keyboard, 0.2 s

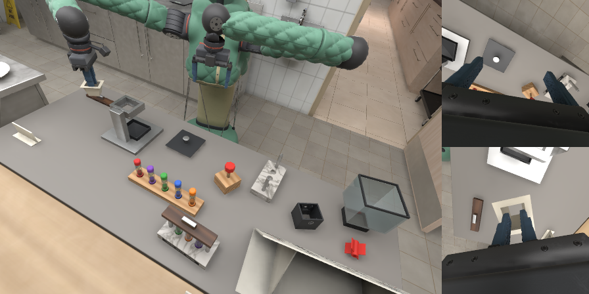R -432 480 767, 0 100 0, 9 0 -100, 18. L 10 420 764, 0 100 0, 98 0 -21, 110. Base. Camera 687, 8 70 71, 99 -12 0

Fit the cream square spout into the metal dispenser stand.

R> d22 r22 s8 e7 z4
